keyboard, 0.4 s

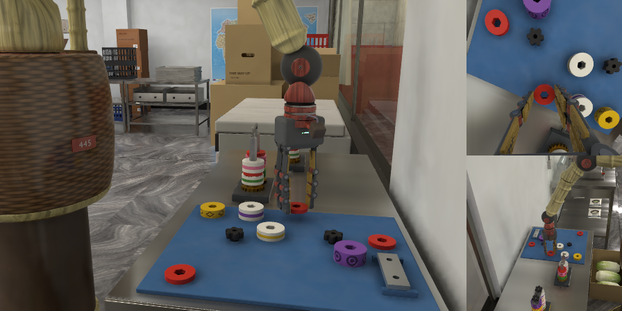R 135 311 838, 0 100 0, -95 0 -31, 47. Base. Camera 361, 0 25 97, 100 0 0

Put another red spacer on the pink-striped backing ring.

> a20 r77 w35 e7 x9
